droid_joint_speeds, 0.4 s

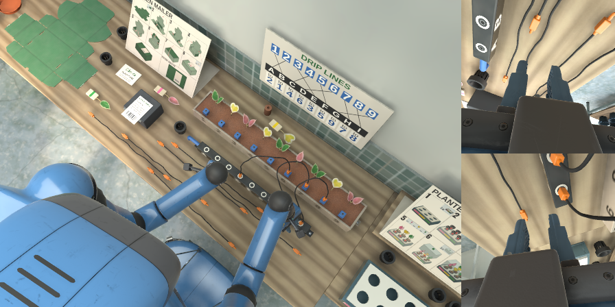R joints -16 7 95 -19 -102 -70, 479 -175 126, 6 -31 -95, 99 -12 11, 28. L joints -17 -1 102 -21 -103 -62, 424 190 116, 6 35 -94, -96 -23 -14, 28. Torso joints 802. Base. Camera 151 -167 1510, 27 23 -94, 64 -77 0

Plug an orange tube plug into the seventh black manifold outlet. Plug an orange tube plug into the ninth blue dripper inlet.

[-0.60, 0.07, -0.46, -0.51, -0.23, 0.20, 0.70, 0.35, 0.00, -0.28, -0.56, 0.21, -0.81, 0.70, 0.000, 0.000, 0.000, 0.000]
